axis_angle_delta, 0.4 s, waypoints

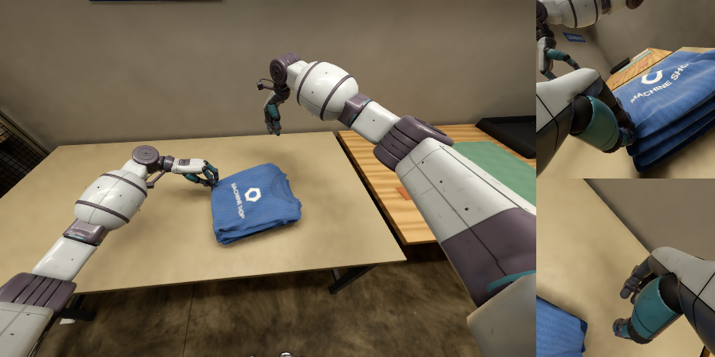R 868 -97 223, -36 -11 -93, 89 27 -38, 37, tips 21 29 153, 30 86 155, 5 86 154. L 695 184 91, 3 -47 -88, -7 88 -47, 0, tips 22 -46 154, 29 -63 155, 6 -61 155. Base. Head -5 48. Camera 178 -7 672, 67 -6 -74, -9 -100 0

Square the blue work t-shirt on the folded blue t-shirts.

right position: 0.0 0.0 0.0; thumb: -0.1 0.0 0.0; index: 0.0 0.0 0.0; middle: 0.0 0.0 0.0
left position: 0.0 0.2 -0.1; thumb: 0.2 -2.8 -1.0; index: -0.1 1.8 -0.7; middle: 0.1 0.9 -0.5
base: 0.0 0.0 0.0
